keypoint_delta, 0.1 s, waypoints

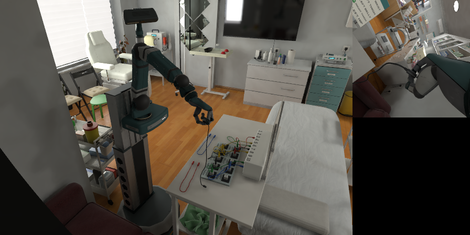R 115 565 910, -5 90 -44, 90 -15 -40, 0, tips 18 41 106, 20 51 107, 7 46 63. Base. Camera 1915, -1 49 87, 100 3 0

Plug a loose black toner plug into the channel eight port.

R512518500499498497499498497t501505497i500497498m500499501 B500500500
